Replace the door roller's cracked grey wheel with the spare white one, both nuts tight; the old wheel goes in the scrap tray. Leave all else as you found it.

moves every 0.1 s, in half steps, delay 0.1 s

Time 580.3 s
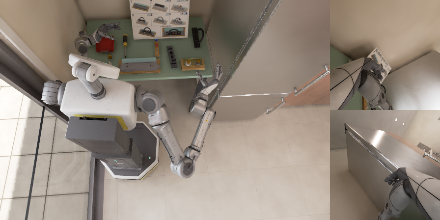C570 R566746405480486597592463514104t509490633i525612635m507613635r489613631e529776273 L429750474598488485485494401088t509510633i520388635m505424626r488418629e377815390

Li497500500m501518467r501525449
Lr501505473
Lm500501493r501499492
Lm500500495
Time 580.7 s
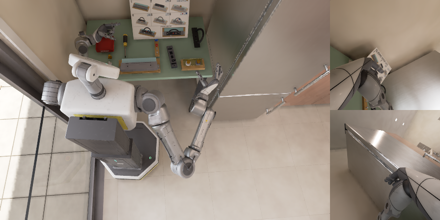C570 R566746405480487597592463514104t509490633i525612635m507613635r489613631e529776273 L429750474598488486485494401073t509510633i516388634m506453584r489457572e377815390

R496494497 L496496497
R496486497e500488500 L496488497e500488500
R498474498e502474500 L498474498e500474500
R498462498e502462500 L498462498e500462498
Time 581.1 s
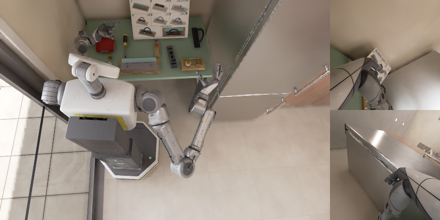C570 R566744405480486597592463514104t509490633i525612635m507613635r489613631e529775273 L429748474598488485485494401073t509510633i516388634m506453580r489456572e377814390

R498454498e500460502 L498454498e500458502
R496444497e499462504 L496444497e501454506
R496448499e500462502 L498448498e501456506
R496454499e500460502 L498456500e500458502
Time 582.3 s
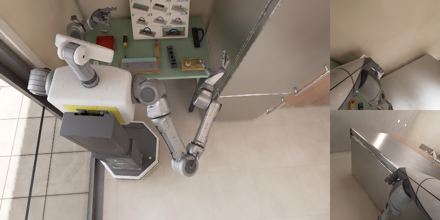C570 R566716405480486597592463514104t509490633i525612635m507613635r489613631e529750273 L429720474598488486485494401073t509510633i516388634m506453580r489456572e377788391

R498456498e502460500 L496456497e500458500
R496456497e500460500 L498456498e500458500
R496456497e500458500 L498456498e500458500
R496458497e500458500 L498458498e500458498
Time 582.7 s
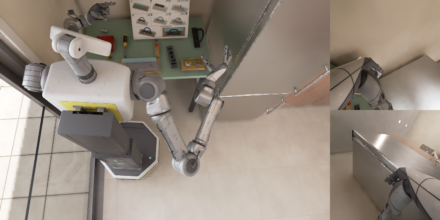C570 R566706405480487597592463514104t509490633i525612635m507613635r489613631e529739273 L429710474598488486485494401073t509510633i516388634m506453580r489456572e377776391

R498462498e502456500 L496462497e501458496
R498470498e502454498 L496470497e502462490
R496480497e502468498 L498482498e501476492
hold
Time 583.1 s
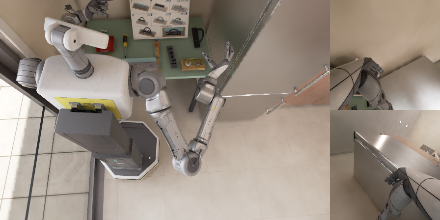C570 R566700405480486597592463514104t509490633i525612635m507613635r489613631e529730273 L429704474598488485485494401073t509510633i516388634m506453580r489456572e377769390

hold
hold
hold
hold
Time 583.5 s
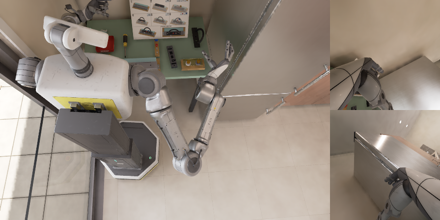C570 R566700405480486597592463514104t509490633i525612635m507613635r489613631e529730273 L429704474598488486485494401073t509510633i516388634m506453580r489456572e377769390

hold
hold
R498498498
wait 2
L496498497 B501499495
B503498487
B504497477
B506496468
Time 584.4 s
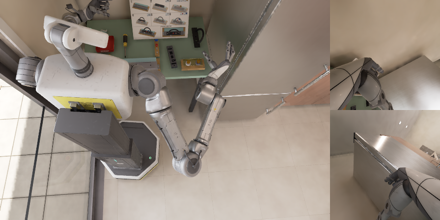C570 R567700403482486597592463512104t509490633i525612635m507613635r489613631e529730272 L432704475598488484483494402073t509510633i516388634m506453580r489456572e378769391

B507494460
B509492452
B510491444
B512491437
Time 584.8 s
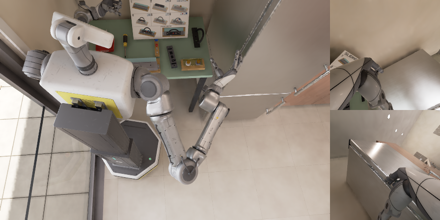C570 R577700390492487599593463502104t509490633i525612635m507613635r489613631e524730264 L450704477596488473472494404073t509510633i516388634m506453580r489456572e387769399

B513490432
B513489427
B514488422
B515487419
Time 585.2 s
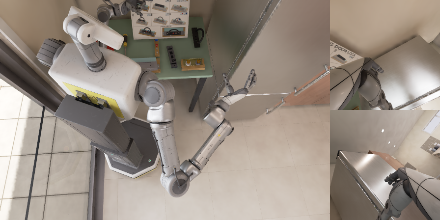C570 R590700366512487598592463484104t509490633i525612635m507613635r489613631e514730252 L483704475588488455454494412073t509510633i516388634m506453580r489456572e406769411

B515487416
B515487415
B515487416
B515486416
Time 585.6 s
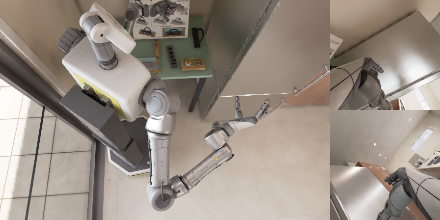C570 R600700327538487591584463460104t509490633i525612635m507613635r489613631e493730237 L526704461573488433432494427073t509510633i516388634m506453580r489456572e438769422

B515487418
B515488421
B514489424
B513489429
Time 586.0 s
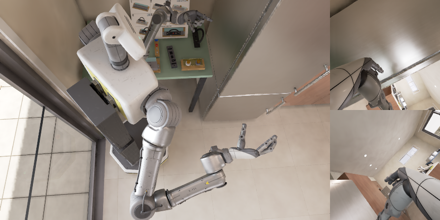C570 R600700293559487580572463441104t509490633i525612635m507613635r489613631e475730231 L560704440555488417416494446073t509510633i516388634m506453580r489456572e465769423

B512490435
B510491442
B509492449
B508493457
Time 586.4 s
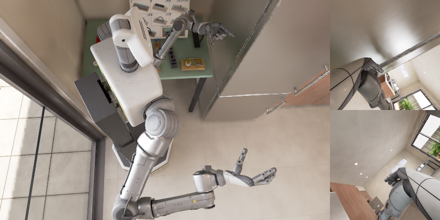C570 R594700269571487569561463430104t509490633i525612635m507613635r489613631e463730229 L580704421540488409408494460073t509510633i516388634m506453580r489456572e480769421

B507495465
B505496473
B503498482
hold
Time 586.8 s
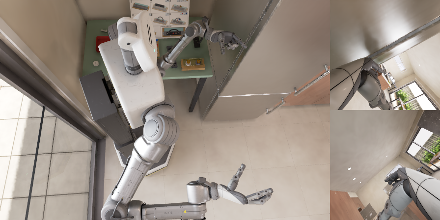C570 R589700254579487560553463423104t509490633i525612635m507613635r489613631e453730229 L592704406530488405405494471073t509510633i516388634m506453580r489456572e493769417

hold
hold
hold
hold
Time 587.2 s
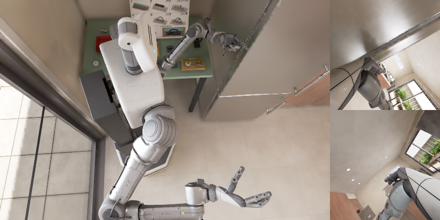C570 R588700253579486560552463423104t509490633i525612635m507613635r489613631e453730229 L592704406529488405404494472073t509510633i516388634m506453580r489456572e493769417

hold
hold
hold
hold
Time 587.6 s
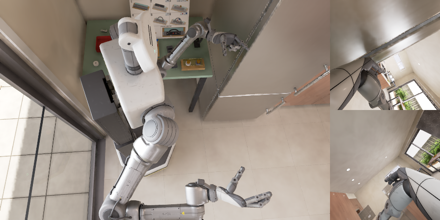C570 R588700253579486560552463423104t509490633i525612635m507613635r489613631e453730229 L592704406529488405404494472073t509510633i516388634m506453580r489456572e493769417

hold
hold
hold
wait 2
L491520517512510492500t501497500i500505501e478498565
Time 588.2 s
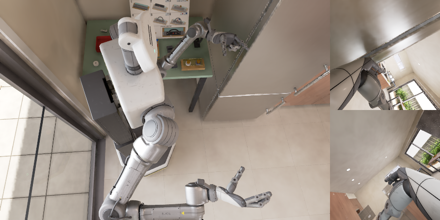C570 R588700253579486560552463423104t509490633i525612635m507613635r489613631e453730229 L592704406529488405404494471073t509510633i516388634m506453580r489456572e493769417

L486544532525520484500t501493501i500509501e456488632
L481560547534528478500t502491501i500511501e455476650
L480566553539530474500t502490500i500510500
L480568553541532475500t502490500i500510500
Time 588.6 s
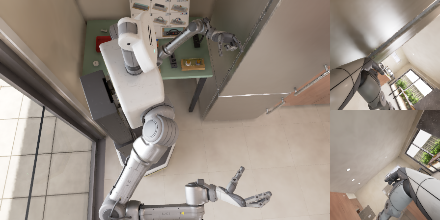C570 R588699253579487560552463423104t509490633i525612635m507613635r489613631e453730229 L589717413511507401401512489057t510500634i516400635m506453580r489456572e485765442

L479566547541532473500t502490500i500510500
L478566547541534473500t502490500i500511500
L478568545543534475500t502489500i500511500
L478568547543532475500t502490500i500511500
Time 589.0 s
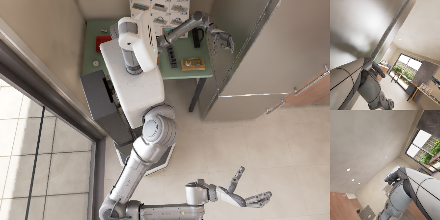C570 R588700253579486560552463423104t509490633i525612635m507613635r489613631e453730229 L584732423492536407406529519038t512487634i516414635m506453580r489456572e487758455

L478566545541532475500t502490500i500511500
L478568545543532475500t501492500i500505500
L478568543543532473500t501493500i500505500e517472527
L477568541543534473500t499500500i500506499e515476521
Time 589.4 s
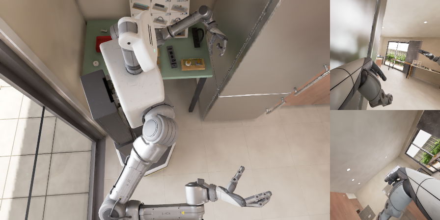C570 R588700253579487560552463423104t509490633i525612635m507613635r489613631e453730229 L579748433482563425420535549023t514477634i517422636m506453580r489456572e489752463

L477568541543534475500t501482496i503524494m500500498r500500497
L476568543543532475500t500500501i500501500m500499500r500500499
L474568542541532475500t500499500i499495501
L475570540541532475500m500500501r500500502
